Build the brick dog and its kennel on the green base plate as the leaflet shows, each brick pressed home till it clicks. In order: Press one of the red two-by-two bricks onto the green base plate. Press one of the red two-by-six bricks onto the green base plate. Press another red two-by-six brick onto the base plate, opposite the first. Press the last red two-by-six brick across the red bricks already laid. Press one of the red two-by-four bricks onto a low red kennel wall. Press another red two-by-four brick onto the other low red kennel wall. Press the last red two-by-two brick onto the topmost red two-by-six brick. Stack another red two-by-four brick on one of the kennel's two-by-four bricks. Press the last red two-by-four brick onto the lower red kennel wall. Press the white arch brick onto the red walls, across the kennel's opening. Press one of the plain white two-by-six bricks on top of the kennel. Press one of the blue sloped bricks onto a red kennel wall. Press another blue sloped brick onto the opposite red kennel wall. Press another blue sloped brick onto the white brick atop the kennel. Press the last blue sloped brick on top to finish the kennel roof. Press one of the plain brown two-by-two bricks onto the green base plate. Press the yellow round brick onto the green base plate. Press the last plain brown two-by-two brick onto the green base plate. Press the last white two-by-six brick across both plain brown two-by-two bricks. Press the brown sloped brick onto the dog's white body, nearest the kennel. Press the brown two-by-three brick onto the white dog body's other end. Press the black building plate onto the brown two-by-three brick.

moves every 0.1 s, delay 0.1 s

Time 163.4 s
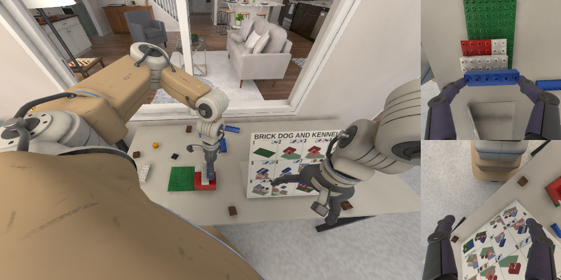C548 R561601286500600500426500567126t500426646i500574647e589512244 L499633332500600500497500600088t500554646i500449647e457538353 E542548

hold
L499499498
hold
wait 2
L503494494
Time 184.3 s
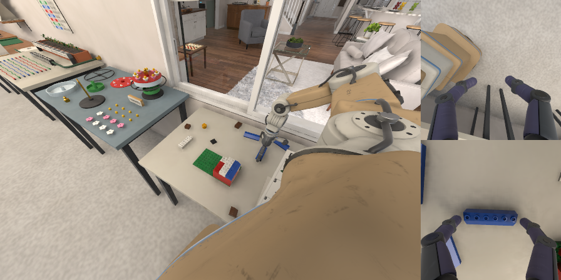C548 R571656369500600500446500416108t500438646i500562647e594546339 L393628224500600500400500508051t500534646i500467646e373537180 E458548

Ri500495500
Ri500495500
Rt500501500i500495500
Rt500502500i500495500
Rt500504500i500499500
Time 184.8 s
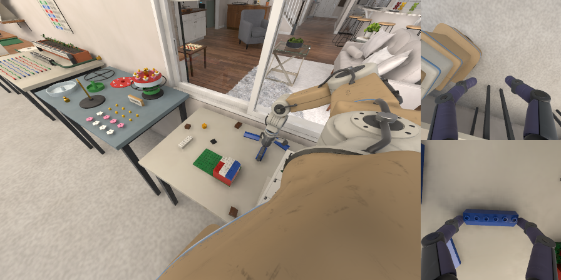C548 R571657369500600500446500416094t500444646i500554646e593546340 L393629224500600499400500508051t500534646i500467646e373537180 E458548

Rt500511501i500482500
Rt500524500i500463496
R500496499t500534497i500447489
R500489499t500535496i500449489
R500480499t500538494i500448487
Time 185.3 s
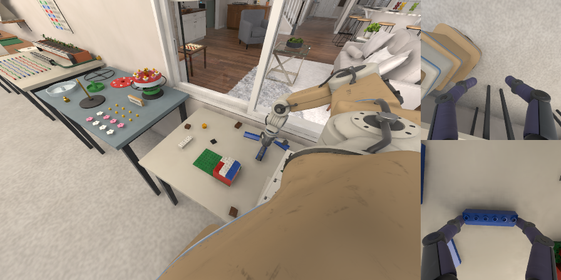C548 R571656369500600500446500416089t500445646i500551647e594546339 L393629224500600499400500508051t500534646i500467646e373537180 E458548

R501470499i500449487
R498462498t500537495
R488458494
R477458490
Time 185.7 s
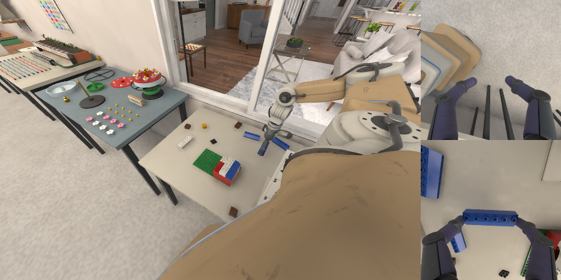C548 R569642369500600501446500416088t500446646i500551647e599543335 L393629224500600499400500508051t500534646i500467646e373537180 E458548

R463469485
R452481481499501499500
R446491479
R445496478
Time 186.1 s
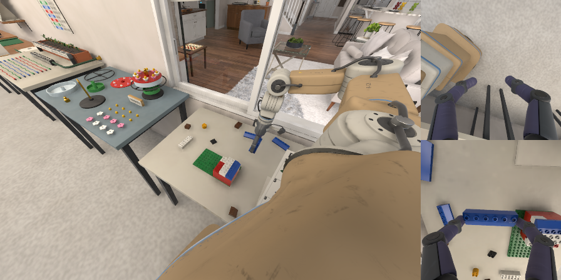C548 R552631363500600501445501416088t500446646i500551647e596541338 L393629224500600499400500508051t500534646i500467646e373537180 E458548

R445498477e459497525
R447499478e455496523
R452499480
R458499482
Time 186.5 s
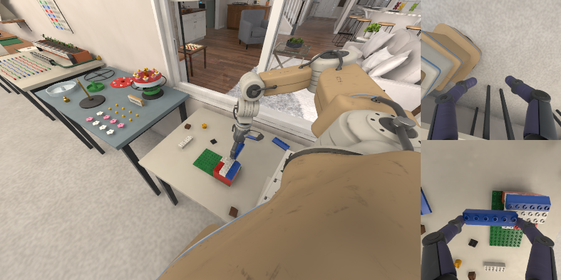C548 R529631354501600500445501416088t500446646i500551647e579540348 L393629224500600499400500508051t500534646i500467646e374536180 E458548

R464500485e463497510
R472501488e468494507
R481503492
R490505495500501501500
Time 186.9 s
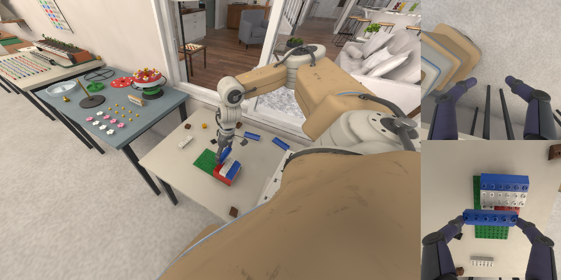C548 R514631348501600500445501416088t500446646i500551647e562539353 L393628223500600499400500508051t500534646i500467646e374536180 E458548

R496503497
R499500499500500501500
hold
R501499500
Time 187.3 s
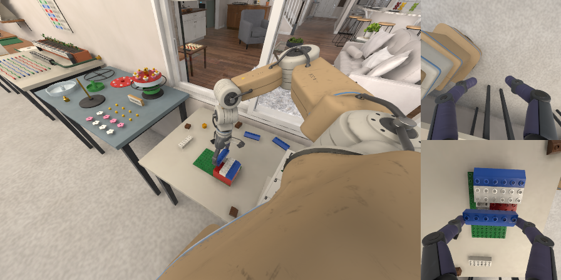C548 R512633347500600500445500417088t500446646i500551647e559539354 L393628223500600500400500508051t500534646i500467646e374536180 E458548

R501498498
R502495493
R502493488
R501498488
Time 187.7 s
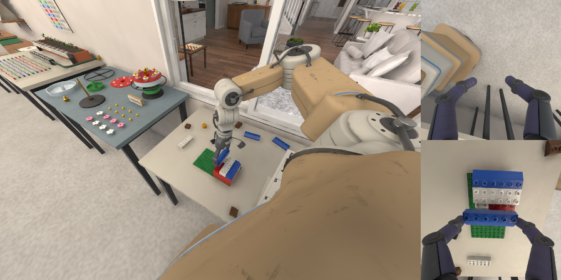C548 R513632345500600500445500417088t500446646i500551647e560539353 L393628223500600499400500508051t500534646i500467646e374536180 E458548

R500503492
R500503496
R501500498500499500500
R501499499
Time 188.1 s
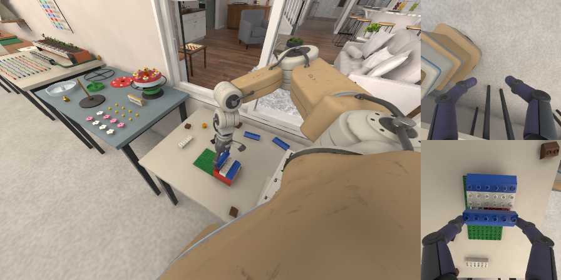C548 R512633343500600500445500417088t500446646i500551647e559540354 L393628223500600499400500508051t500534646i500467646e374536180 E458548

hold
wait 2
R502499499
hold
hold
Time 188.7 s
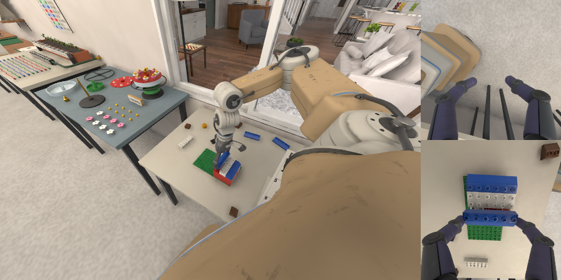C548 R513633343500600500445500416088t500446646i500551647e559540354 L393628223500600500400500508051t500534646i500467646e374536180 E458548

R501499500
hold
hold
R500505499501501499500
R499511500
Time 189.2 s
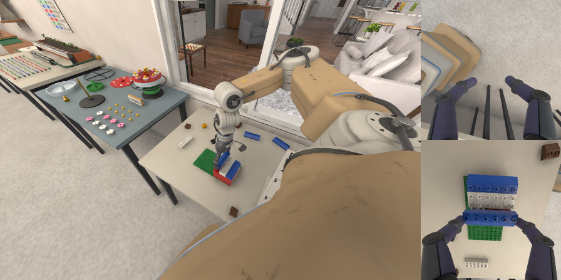C548 R513633343500600500445500416088t500446646i500551647e559540354 L393628223500600500400500508051t500534646i500467646e374536180 E458548

R499511500
R501509499
R502506498
R501503499
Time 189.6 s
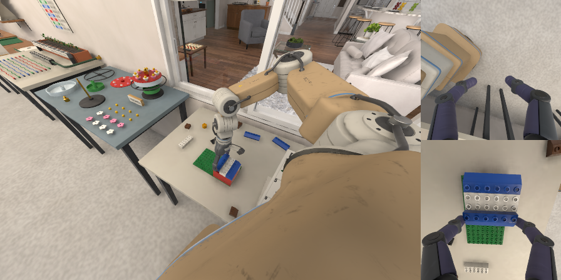C548 R513638343501600501445501417088t500446646i500551647e557543354 L393628223500600500400500508051t500534646i500467646e374536180 E458548

R501502499
R501502499
hold
hold
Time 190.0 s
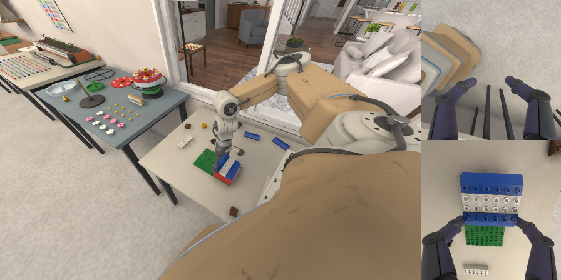C548 R513639343501600501445501417088t500446646i500551646e557544354 L393628224500600500400500508051t500534646i500467646e374536180 E458548

R501503500
R501504500t500528498i500460493
R501501499t500509500i500486500
R501498499t500499500i500501500
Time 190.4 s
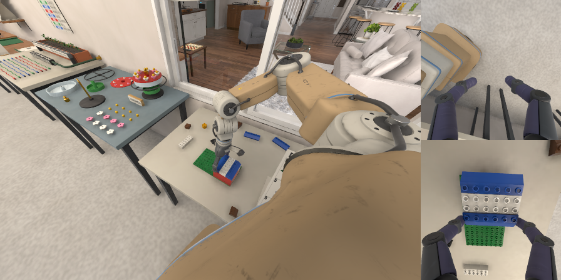C548 R513640343501600501445501417088t500446646i500551646e557544354 L393628224500600500400500508051t500534646i500467646e374536180 E458548

R501497500t500497500i500503500
R501495500500500500500t500495500i500505500
R501485500t500493500i500508500
R501477500t500496500
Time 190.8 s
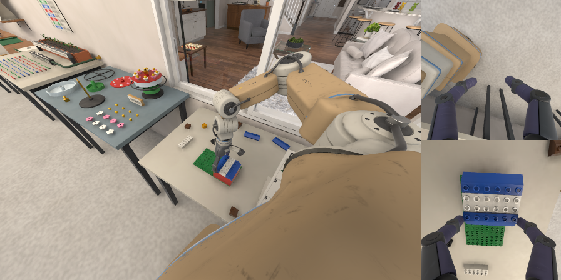C548 R513639343501600501445501417094t500443646i500554646e557543354 L393628223500600499400500508051t500534646i500467646e374536180 E458548

R501482500t500499500i500503500
Rt500502500
Ri500499500
R500499499t500508500i500494500
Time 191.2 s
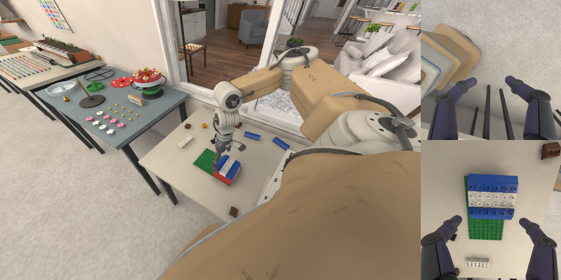C548 R513633343501600501445501417105t500439646i500560646e559540354 L393628224500600500400500508051t500534646i500467646e374536180 E458548

Rt500512500i500487500
Ri500487500
Rt500507500i500488500
Rt500504500i500488500
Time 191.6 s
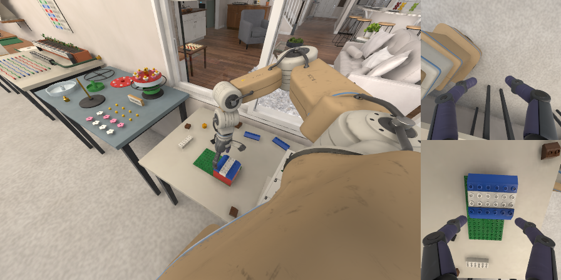C548 R513633343501600501445501417083t500450646i500550646e558540354 L393628223500600500400500508051t500534646i500467646e374536180 E458548

Rt500504500i500488500
Rt500505500i500488500
Rt500508500i500495500
Rt500509500i500495500
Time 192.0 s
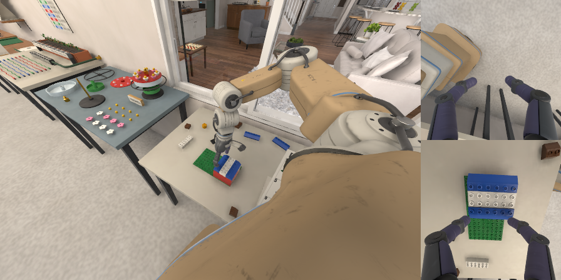C548 R513633343501600501445501417068t500454646i500538646e558540354 L393628223500600500400500508051t500534646i500467646e374536180 E458548

Rt500502500i500496500
Rt500511499i500479496
Rt500505500i500499500
hold
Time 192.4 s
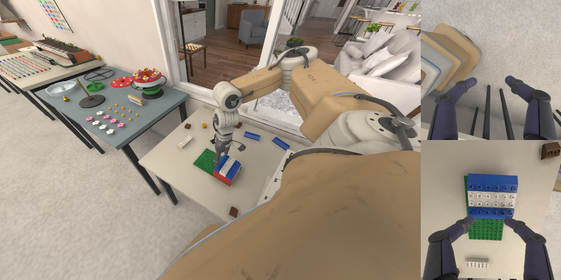C548 R513633343501600501445501417050t500463646i500529646e558540354 L393628223500600500400500508051t500534646i500467646e374536180 E458548

hold
R501500499
R501504499
R501508500
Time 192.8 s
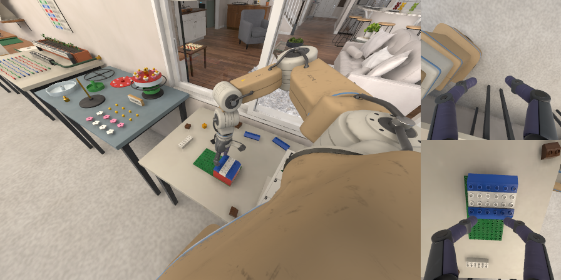C548 R513633343501600501445501417047t500467646i500531646e558540354 L393628223500600500400500508051t500534646i500467646e374536180 E458548

R500511499e495504500
R501511498e495504500
R502510499
R502513499
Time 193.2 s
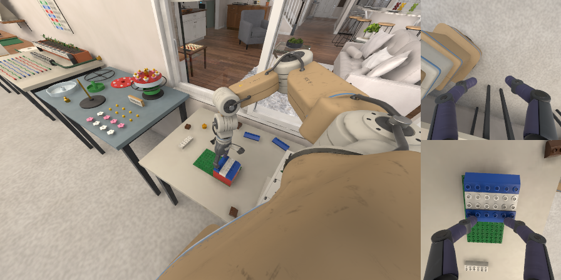C548 R512637343501600501445501417048t500467646i500531645e557542354 L393629224500600500400500508051t500534646i500467646e374537180 E458548

R502513500t500502500i500498501
Rt500507500i500493501
Rt500511499i500486499
Rt500513498i500483498
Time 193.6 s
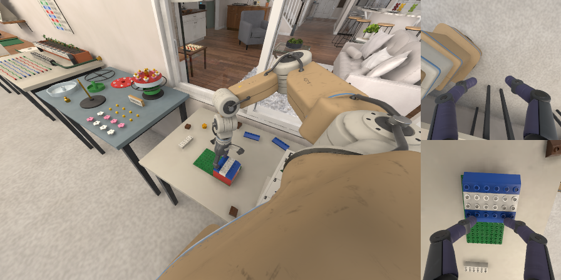C548 R512638344501600501445501417048t500466645i500531644e557543355 L393629224501600500400501508051t500534646i500467646e374537181 E458548

R502509499
R502502497t500507499i500495500
R501494496t500499502i500510503
R503485498t500492502i500518504
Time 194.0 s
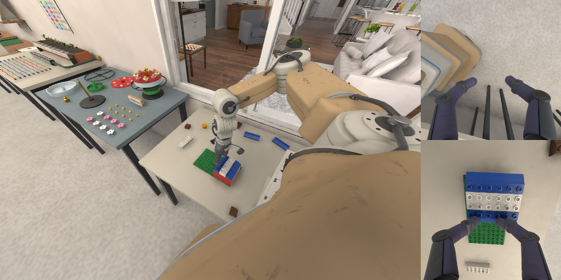C548 R513638343502600502445503417025t500474644i500516643e556543354 L393629224500600499400501508051t500534646i500467646e374537180 E458548

R508479502499501501500t500493502i500514503
R521483508500509500500t500484501i500520501
R534490515500518500500t500475500i500526500
R545495521500525500500t500474500i500530500
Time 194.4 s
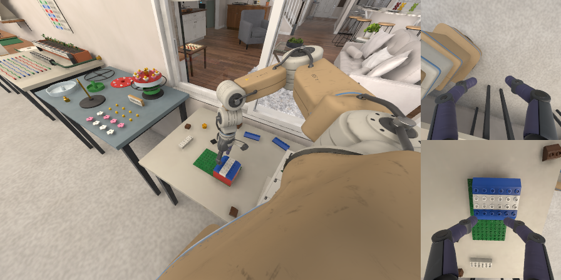C548 R517632345501600501440501420051t500466646i500533647e563540353 L393629224500600500400500508051t500534646i500467646e374537180 E458548

R552497525500530500500t500480500
R556498526500532500500
R557498526500533500500
R557499526500533500500
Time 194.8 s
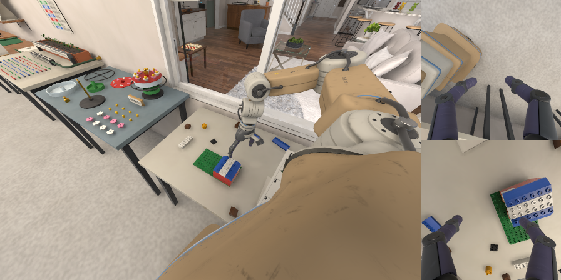C548 R535630354501600500415501447105t500439646i500561647e585540345 L393629223500600500400500508051t500534646i500467646e374537180 E458548

R555499525501533500500
R557499526501534499500
R556499526500533499500
R555500526500532499500
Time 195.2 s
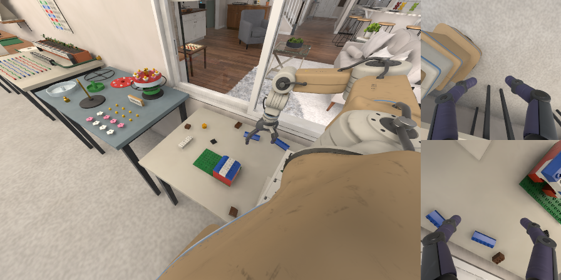C548 R563630367500600499400500502109t500437646i500563647e600541335 L393629224500600500400500508051t500534646i500467646e373537180 E458548

R555503525501532499500
R552508524501531499500
R548513522501531499500
R538518518501527499500
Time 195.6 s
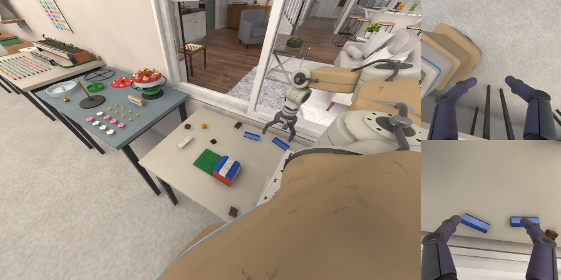C548 R587633378500600499413500549109t500437646i500563647e602541333 L393629224500600500400500508051t500534646i500467646e373537180 E458548

R529521514501522499500
R522519511502517499500
R516516508502513499500
R508509503
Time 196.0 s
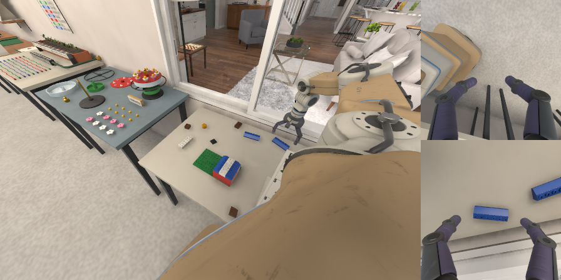C548 R602641385500600499435501576109t500437646i500563647e595544338 L393629224500600499400500508051t500534646i500467646e373537180 E458548

hold
R499498499500500500500
hold
hold
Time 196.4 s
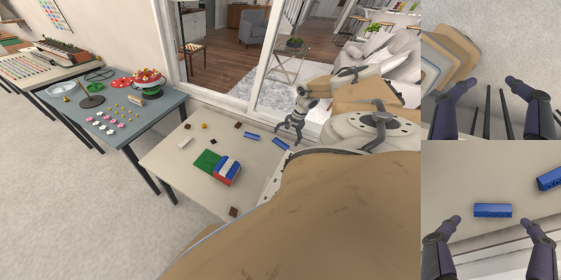C548 R604644386500600499440501580109t500437646i500563647e593546339 L393629224500600499400500508051t500534646i500467646e373537180 E458548

hold
hold
R499499499
R498499499
hold
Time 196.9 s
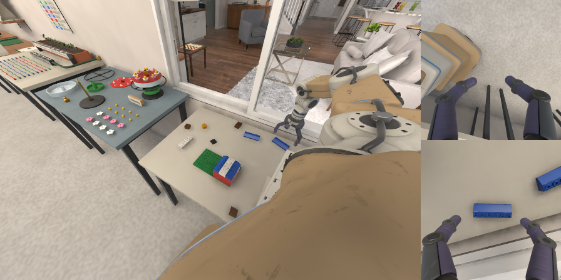C548 R604644386500600499440501580109t500437646i500563647e593546339 L393629224500600499400500508051t500534646i500467646e373537180 E458548

hold
hold
R500506499
R500515500
R500519501501499500500
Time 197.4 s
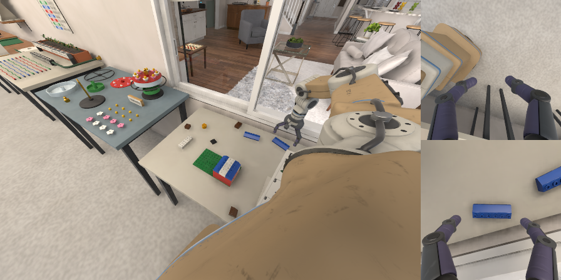C548 R604646386500600499440501580109t500437646i500563647e592547340 L393629224500600499400500508051t500534646i500467646e373537180 E458548

R500520501
R500517500501499500500
R500512499t500505500i500495500
R500505499
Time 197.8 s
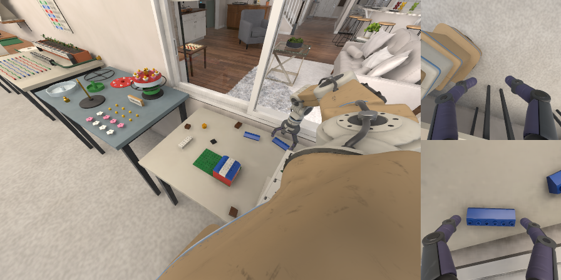C548 R604655387500600500439500579109t500437646i500563647e588553342 L393629224500600499400500508051t500534646i500467646e373537180 E458548

Ri500495500
R500498499t500502500i500495500
Ri500495500
Rt500502500i500495500
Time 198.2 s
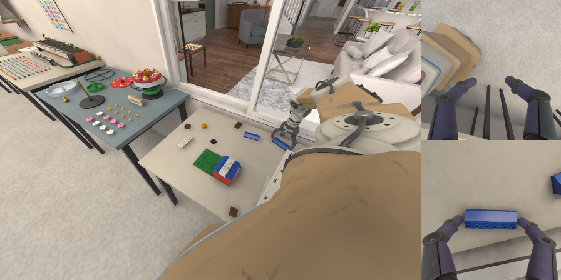C548 R604656387500600500438500579099t500442646i500557647e588554342 L393629224500600499400500508051t500534646i500467646e373537180 E458548

Rt500503500i500495500
Rt500503499i500495500
Rt500504500i500492500
Rt500517500i500472498
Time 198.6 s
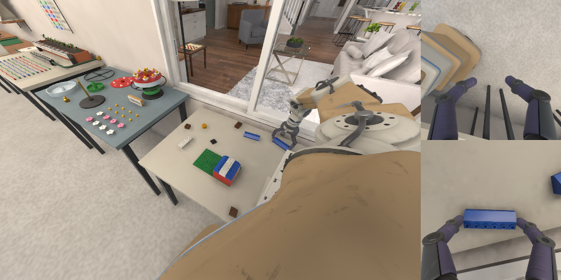C548 R604656387500600500438500579093t500443646i500553646e588554342 L393629224500600499400500508051t500534646i500467646e373537180 E458548

Rt500531498i500455492
Rt500536497i500450489
R500496499t500537496i500449487
R500488499t500539495
R500478499500498500500
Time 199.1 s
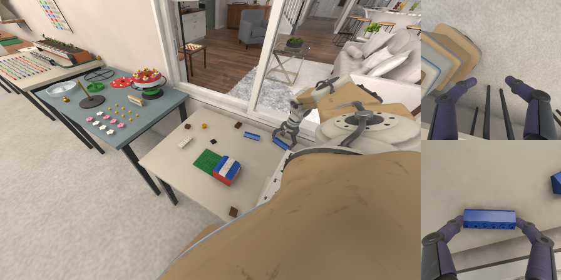C548 R604656387500600500438500579088t500445646i500550646e588554342 L393629224500600499400500508051t500534646i500467646e373537180 E458548

R500466498500492500500t500538495
R497458497500485500500
R487454490499478500500
R475456482499473500500
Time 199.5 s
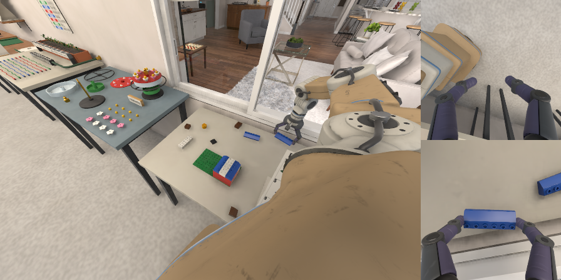C548 R604646387500600501432500574088t500445646i500550646e594546339 L393629223500600499400500508051t500534646i500467646e373537180 E458548

R463467475499470500500
R453482469499469500500
R448492466499469500500
R446497465499469500500
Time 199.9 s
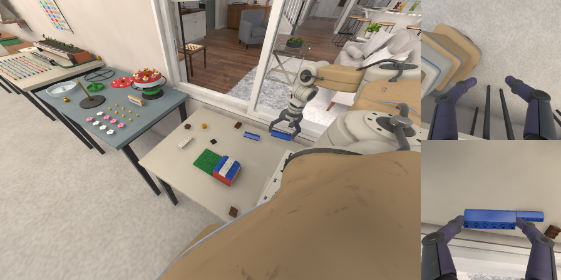C548 R588630378500600501406500535088t500445646i500550646e604541331 L392629224500600499400500508051t500534646i500467646e373537180 E458548

R446499465499470500500
R447499465499470501500
R446499464499469501500
R445499464499469501500
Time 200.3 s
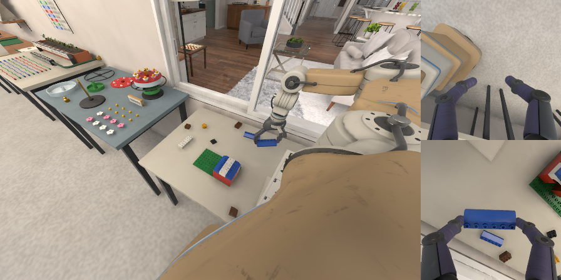C548 R565629363501600501401501490088t500445646i500550646e603541332 L393629224500600499400500508051t500534646i500467646e373537180 E458548

R446499465498470500500e468499527
R447499465498470500500e460498530
R452500468499473501500e457498527
R457500470499475501500e456497523
